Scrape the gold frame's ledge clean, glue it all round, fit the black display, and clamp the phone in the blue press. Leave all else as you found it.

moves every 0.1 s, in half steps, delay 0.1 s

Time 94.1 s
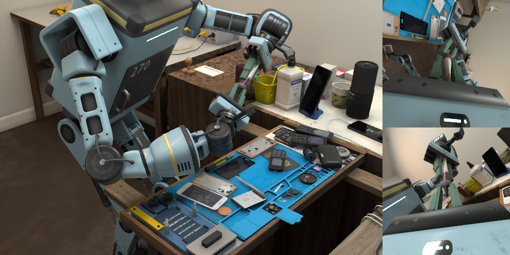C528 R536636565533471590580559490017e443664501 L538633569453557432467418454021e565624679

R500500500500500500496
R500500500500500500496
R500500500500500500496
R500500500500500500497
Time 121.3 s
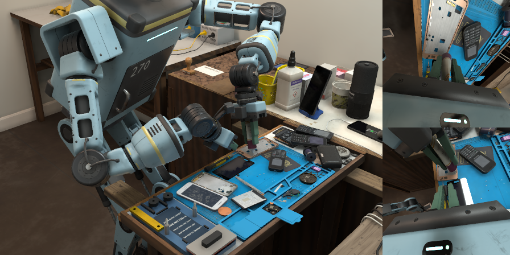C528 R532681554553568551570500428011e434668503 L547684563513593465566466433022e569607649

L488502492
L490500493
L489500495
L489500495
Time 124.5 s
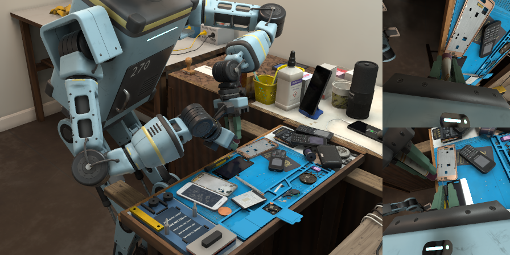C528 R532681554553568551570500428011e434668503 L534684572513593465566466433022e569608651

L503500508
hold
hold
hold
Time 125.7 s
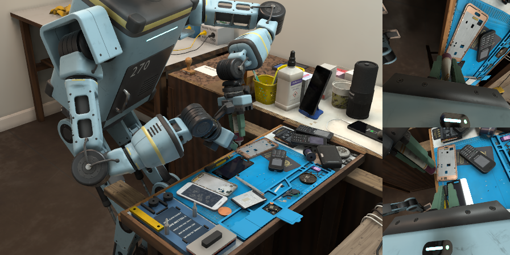C528 R532681554553568551570500428011e434668503 L538684576513593465566465433022e570608657

L510502507
L511502510
L511502510
L510502507
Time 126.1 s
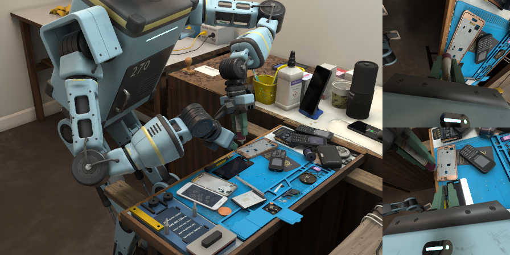C528 R532681554553568551570500428011e434668503 L540684578513593465566465433022e570607660

L510502507
L512502508
L512502508
L512502508
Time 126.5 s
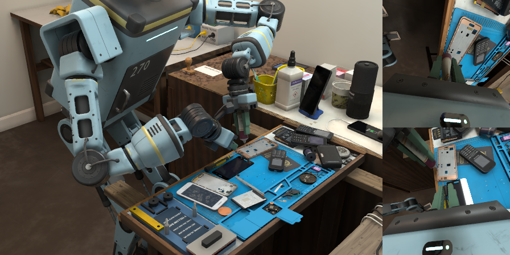C528 R532681554553568551570500428011e434668503 L542684579513593465566465433022e570607662

L509502509
L509502509
L510502507
L510502507
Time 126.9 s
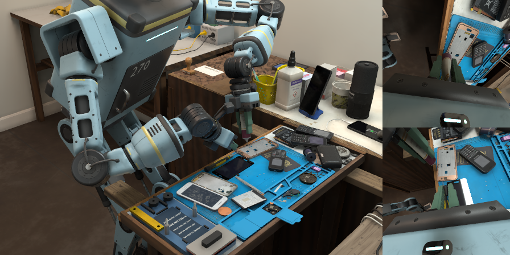C528 R532681554553568551570500428011e434668503 L544684581513593465566465433022e570607665

L506502505
hold
hold
L502490501502500501509
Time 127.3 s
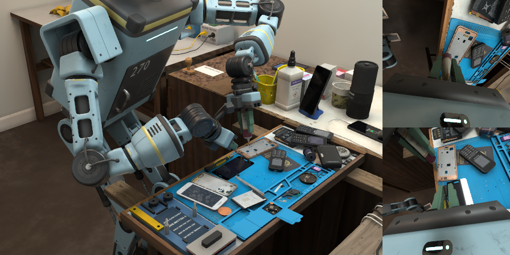C528 R532681554553568551570500428011e434668503 L545684582513593464566465433022e570606666

L500480504e501480503
L500470513e500476518
L501468525e498474530
L505470531500500500509
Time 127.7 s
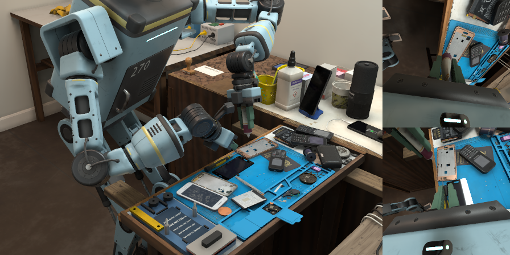C528 R532681554553568551570500428011e434668503 L545679584512593465566466433022e570603668

L503478530500500500500
L503486517
L502496505
L500500500
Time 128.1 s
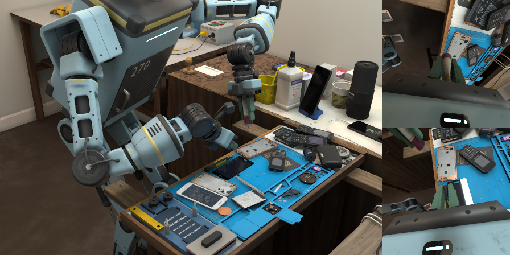C528 R532681554553568551570500428011e434668503 L546675589513593465566466433023e569600675

hold
R500498500501500498500
R501492503502500492500 L500496500498494504500
R501482503501500485500 L502490501496488509500
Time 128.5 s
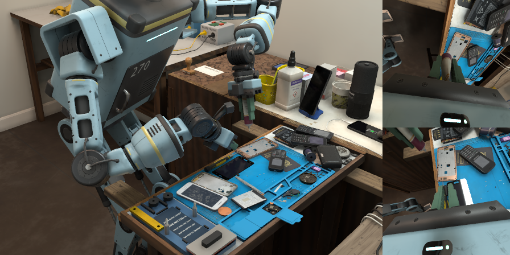C528 R532681554553567551570499428011e434668503 L546675589513593465566466433023e569600675

R503470504502500474500 L504484500494480517500
R505458507504500464500 L506480501493470523500
R505450509504500455500 L508474502490462529500
R505442509504500451500 L511466501489454532500
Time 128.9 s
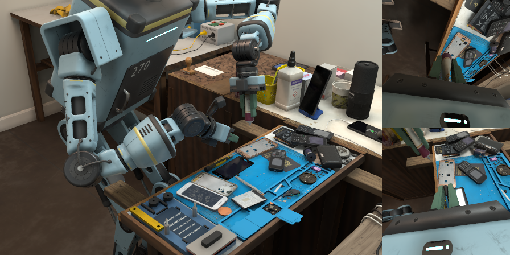C528 R533674555566554552568486428011e429669504 L547671589506593463581474448023e569600679

R505438509504500446500 L512464499489450537500
R502438510506500447500 L510464498490450539500e490498533
R502438510506500447500 L510464498491450542500e490494533
R499436511506498447500 L508462497492450543500e490494524
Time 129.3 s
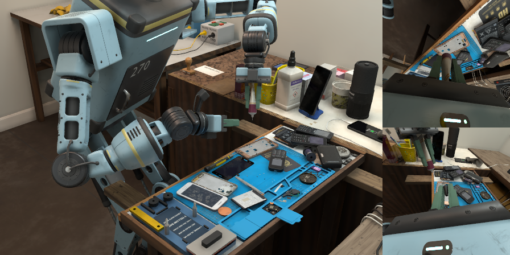C528 R534660557581523553558463428011e420671507 L549664589496590456599497484023e567600687

R499438511506498447500 L506462496495452542500
R498440508505500449500e502474463 L504464495498456541500
R497454505504500460500e508478466 L502472496499464535500
R499466502502502472500e506498496 L502478496498472526500
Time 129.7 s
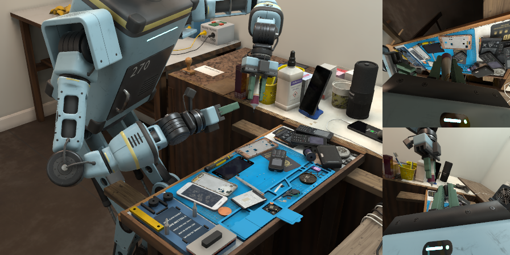C528 R534648559583490555542446427011e417668503 L551656588485585450595527518023e565600691

R501472503502502479500e499528539 L502480496498478521500
R499472506502500479500e494550571 L501484498500480522500
R503470508501500476500e502550579 L500478496501472530500
R510468512500500478500e517540571 L499468493503462539500
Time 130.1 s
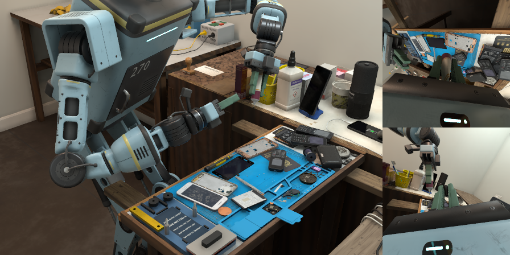C528 R534641560581476554531440426011e417672508 L551652587479582447584543534023e564599693

R519472516501500485500e528526547 L498462490504458546500
R523482518e532510516 L495462488507458550500
R518492513e525500499 L494460486508458551500
R508498506501500498500e511498496 L492460485508460551500
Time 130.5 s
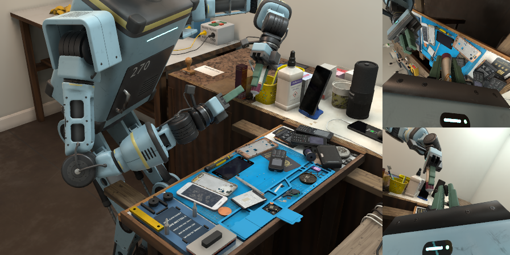C528 R537637563578469554526438426011e422678518 L550644585469575442550565558023e564599694

Re503498499 L492460485511462550500
R498500499 L490462484513462551500
L490460484515464552500
L488460483516466554500
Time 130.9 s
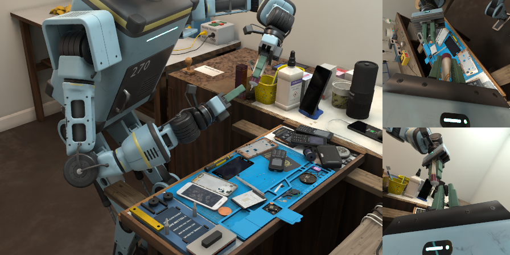C528 R538636564578468554525438426011e424678518 L548636582459567438504569572023e564597693

L486464482516468550500e503488488
Re501502503 L486468482516472545500e503486490
L488476483512476539500
L488486483510482529500
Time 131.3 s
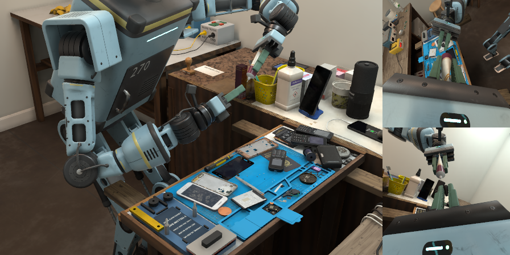C528 R538636564578468554526438426011e423678518 L546628578451558436465554576023e565595690

L487498480505488518500
L486508478501494507500
L487512485
hold
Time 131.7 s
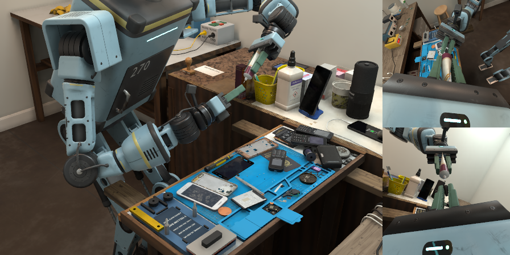C528 R538636564578468554526438426011e423678518 L543628574449555434453547575023e566595688

L498502499500500500500
hold
hold
L499500497
